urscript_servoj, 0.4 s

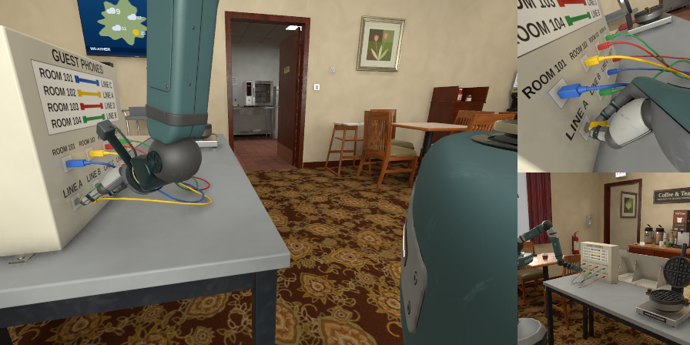R joints -3 52 116 -52 74, 669 73 847, 61 62 -50, 68 -73 -7, 1, tips 15 35 124, 16 57 126, 6 45 63. Torso joints 620. Base. Camera 153 235 1023, 56 -78 -28, -81 -59 0
servoj([-0.0603, 0.9026, 2.0284, -0.9052, 1.2953])
rq_move(252)
set_thumb([0.015, 0.035, 0.124])
set_index([0.016, 0.057, 0.126])
set_middle([0.006, 0.045, 0.063])
set_torso([0.620])
set_base([0.000, 0.000, 0.0000])

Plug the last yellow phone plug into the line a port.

servoj([-0.0862, 0.9176, 1.9872, -0.8789, 1.2958])
rq_move(255)
set_thumb([0.020, 0.071, 0.105])
set_index([0.025, 0.017, 0.103])
set_base([0.000, 0.000, -0.0002])
